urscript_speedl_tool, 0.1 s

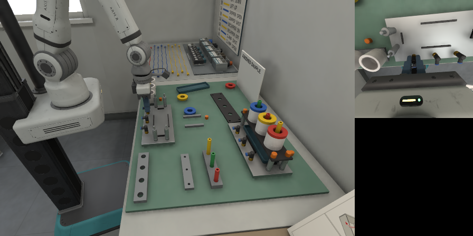R -137 431 656, 0 100 0, 9 0 -100, 11. Base. Camera 1302, -2 59 80, 100 3 0

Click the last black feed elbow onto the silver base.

speedl(in_tool([0.001, 0.000, 0.019, 0.00, 0.00, 0.00]), a=5)
rq_move(255)
set_base([0.000, 0.000, 0.00])
